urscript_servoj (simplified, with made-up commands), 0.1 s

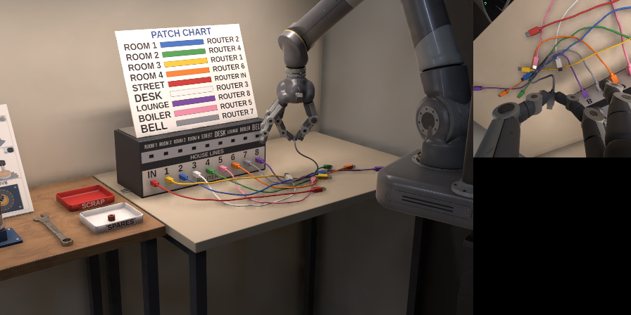R joints 26 19 18 111 -28 57 -53, 549 -104 140, 3 -7 -100, 79 61 -2, 8, tips 0 -17 175, 30 95 176, 0 14 177, -30 95 176. Torso joints 773. Base. Camera -402 1373 604, 59 -75 -29, -78 -62 0
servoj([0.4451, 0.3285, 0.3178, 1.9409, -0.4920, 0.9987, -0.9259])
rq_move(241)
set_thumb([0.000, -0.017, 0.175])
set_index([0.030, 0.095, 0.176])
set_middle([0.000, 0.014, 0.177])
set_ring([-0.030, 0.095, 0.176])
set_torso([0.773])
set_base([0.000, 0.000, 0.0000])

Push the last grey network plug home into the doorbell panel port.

servoj([0.4748, 0.3767, 0.4123, 1.8852, -0.5433, 1.0148, -1.1218])
rq_move(255)
set_thumb([0.000, 0.005, 0.164])
set_middle([0.000, -0.023, 0.156])
set_base([0.000, 0.000, -0.0004])
